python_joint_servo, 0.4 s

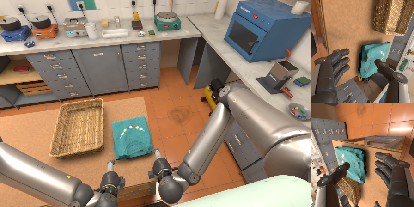R joints 70 21 -143 127 23 -92 -65, 359 -84 127, 67 1 -75, -75 -1 -67, 62, tips 0 -40 145, 23 39 147, 0 39 147, -23 39 147. L joints 72 27 -143 130 7 -90 -51, 353 117 127, 66 0 -75, 75 1 66, 62, tips 0 40 145, 23 -40 147, 0 -40 147, -23 -40 147. Torso joints 898. Base. Camera 130 -18 821, 63 -15 -76, -23 -97 0
right.servo_j([1.217, 0.370, -2.500, 2.216, 0.402, -1.614, -1.142])
right.gripper.move(0.062)
right.move_thumb(0.000, -0.040, 0.145)
right.move_index(0.023, 0.039, 0.147)
right.move_middle(0.000, 0.039, 0.147)
right.move_ring(-0.023, 0.039, 0.147)
left.servo_j([1.253, 0.465, -2.497, 2.269, 0.129, -1.578, -0.897])
left.gripper.move(0.062)
left.move_thumb(0.000, 0.040, 0.145)
left.move_index(0.023, -0.040, 0.147)
left.move_middle(0.000, -0.040, 0.147)
left.move_ring(-0.023, -0.040, 0.147)
torso.move(0.898)
base.move(0.000, 0.000, 0.000)

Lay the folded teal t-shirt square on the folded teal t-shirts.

right.servo_j([1.207, 0.512, -2.400, 2.327, 0.231, -1.616, -1.117])
right.gripper.move(0.090)
right.move_thumb(0.000, -0.055, 0.145)
right.move_index(0.023, 0.053, 0.147)
right.move_middle(0.000, 0.053, 0.147)
right.move_ring(-0.023, 0.053, 0.147)
left.servo_j([1.225, 0.621, -2.379, 2.373, -0.021, -1.578, -0.914])
left.gripper.move(0.090)
left.move_thumb(0.000, 0.055, 0.145)
left.move_index(0.023, -0.053, 0.147)
left.move_middle(0.000, -0.053, 0.147)
left.move_ring(-0.023, -0.053, 0.147)
